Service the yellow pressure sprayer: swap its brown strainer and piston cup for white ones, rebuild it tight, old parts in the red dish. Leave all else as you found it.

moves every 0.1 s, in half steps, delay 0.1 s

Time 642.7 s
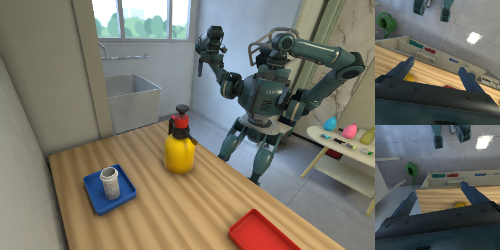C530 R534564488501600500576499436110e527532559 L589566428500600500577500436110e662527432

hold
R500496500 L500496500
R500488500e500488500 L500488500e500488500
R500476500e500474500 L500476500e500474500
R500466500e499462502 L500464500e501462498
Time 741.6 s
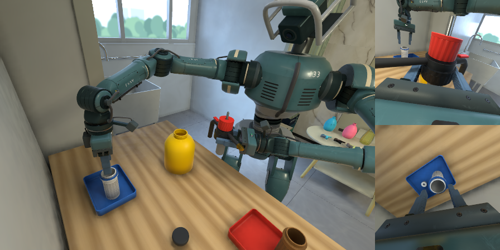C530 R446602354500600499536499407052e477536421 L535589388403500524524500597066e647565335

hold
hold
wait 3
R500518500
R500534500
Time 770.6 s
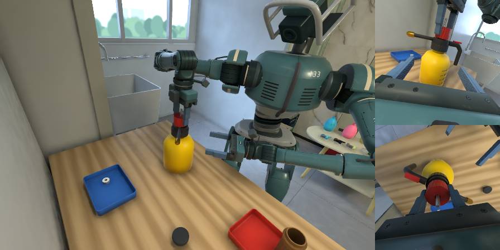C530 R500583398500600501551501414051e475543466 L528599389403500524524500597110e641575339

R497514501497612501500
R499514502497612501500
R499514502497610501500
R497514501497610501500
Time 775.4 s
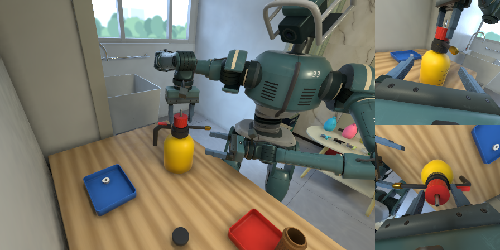C530 R500583398500600500403500474063e476543467 L528599389403500524524500597110e641575339

R500500500500500500460
R500500500500500500460
R500500500500500500460
R500500500500500500490
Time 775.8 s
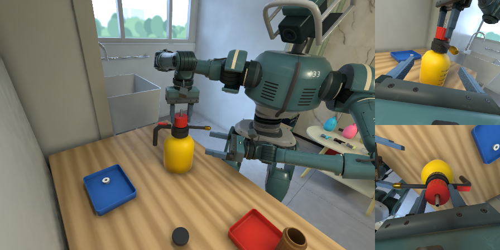C530 R500583398500600500403500474051e476543467 L528599389403500524524500597110e641575339

R500500500500500500490
R500500500500500500490
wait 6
R498500499
hold
hold
hold
R500506500499504502500
R500512500499514502500
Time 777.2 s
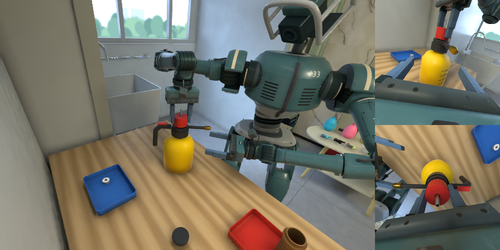C530 R500583398500600500403500474050e476543467 L528599389403500524524500597110e641575339

R497512501500544500500
R497512501500574500500
R499512502500592500500
R499512502500594500500
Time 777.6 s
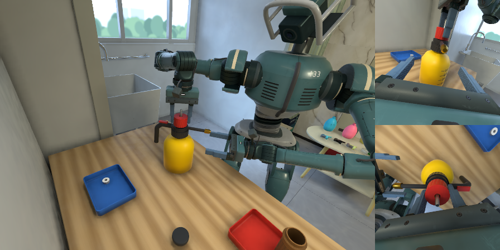C530 R500583398500600500400500504050e476543467 L528599389403500524524500597110e642575339

R500512500500594500500
R500512500498594499500
R497512501498594499500
R497512501498594499500
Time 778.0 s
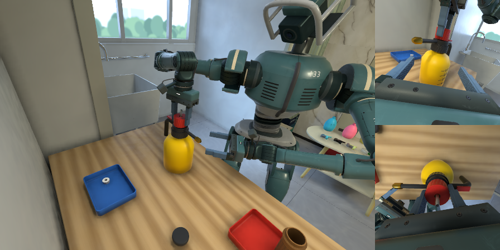C530 R500583398499600500426499567050e476543467 L528599389403500524524500597110e641575339

R499512502498594499500
R499512502498588499500
R500512500498556499500
R501512498498522499500
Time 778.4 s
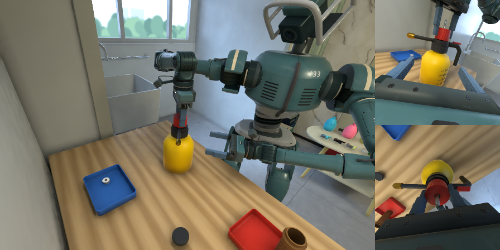C530 R500583398499600500483499599050e476543467 L528599389403500524524500597110e641575339

R501512498
hold
L493500500
L465502510
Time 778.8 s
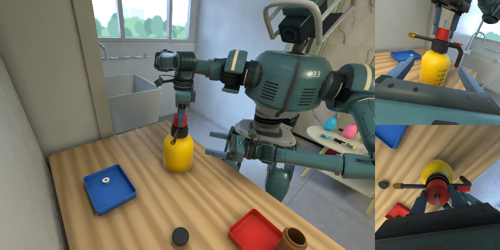C530 R500583398499600500492499600050e476543467 L528599389403500524524500597110e641575339

L433502519
L416502526
L416502526e426508536
L421504521e431508539
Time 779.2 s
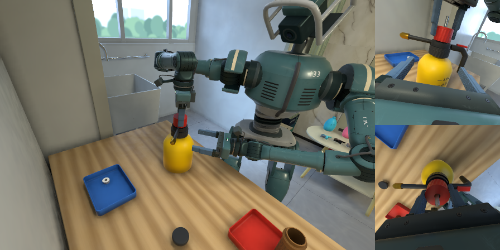C530 R500583398499600500492499600050e476543467 L514600393403500524524500597110e631576344

L426504520500500500500e440508540
L438506515e451510537
L452510512e463510532
L474510506e481508521
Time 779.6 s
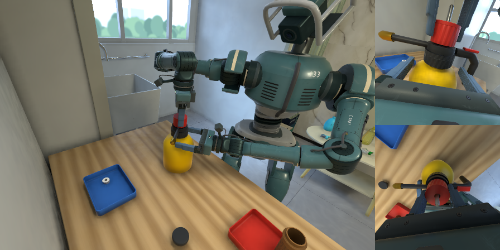C530 R500583398499600500493500600050e476543467 L499601397403500524524500597110e618579352

L492510502e494506510
Le499504502
hold
hold
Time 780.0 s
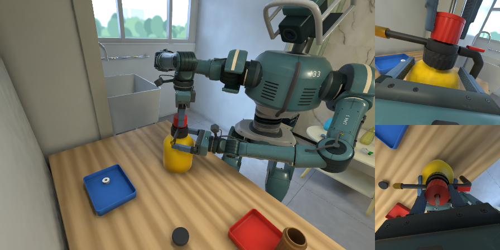C530 R500583398499600500493499600050e476543467 L497602398403500524524500597110e616580355

L498500499500500500493
hold
L499502502500502500493
hold
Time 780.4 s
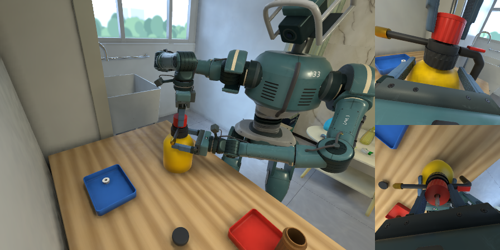C530 R500583398499600500493500600050e476543467 L497602398403500524524500597105e616580355

L499504502501500498493
L499510502
L499516502
hold
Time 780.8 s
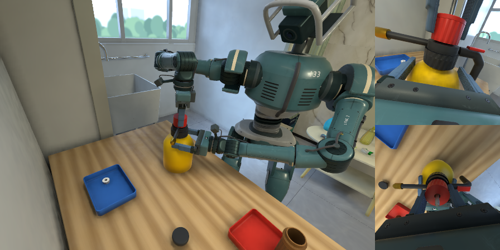C530 R500583398499600500493500600050e476543467 L497602398403499524524501597104e616580355

hold
R501512498498540499500
R501512498498574499500
R501512498498572499500
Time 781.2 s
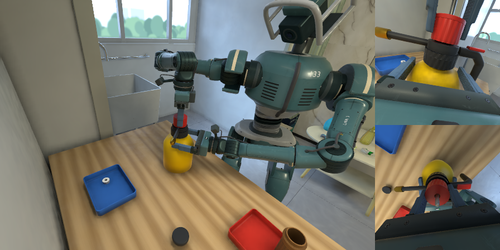C530 R500584398499600500510500599051e476543467 L497602398403499524524501597104e616581355

R498512499499552497500
R498512499498534496500
hold
hold
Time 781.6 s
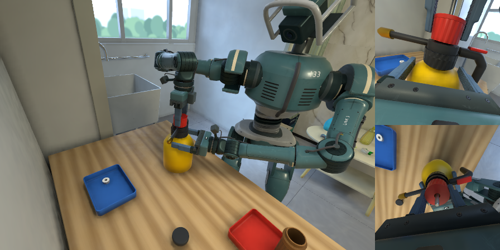C530 R500584398499600500536500593050e476543467 L497602398404499526526501596104e616581355

hold
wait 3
R497510498498510499500
L498518499501494498490
R498506499498504499500
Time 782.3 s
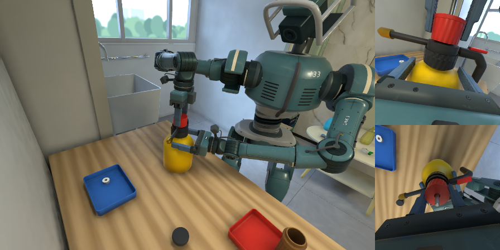C530 R500584398499600500537500593050e476543467 L497602398404499526526501596104e616581355

R498500499498500499516 L498518499500494496510
R498498499
R498498499498500499500
L499508497
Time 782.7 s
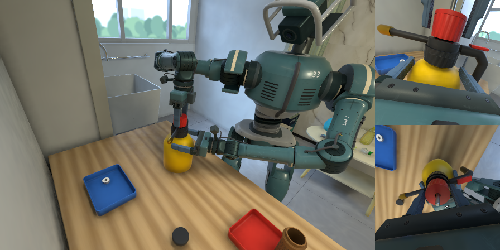C530 R500583398499600500536500593064e476543467 L497603398403500525525501597110e616581355

L499506497501498498497
R499502502 L499490497
R496502502 L498470499501498498490
L489460503500500500490
